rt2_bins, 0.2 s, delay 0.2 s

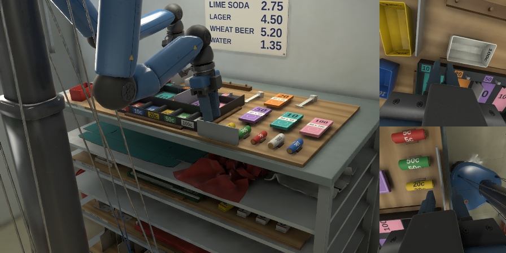R 287 -258 90, 1 -17 -99, -100 -6 0, 34. L 613 119 105, 11 0 -99, 2 -100 1, 13. Base. Camera -600 -883 514, 72 58 -39, 61 -79 -5

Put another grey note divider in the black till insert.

0 128 128 128 128 128 128 164 151 145 122 127 124 128 221 128 128 128
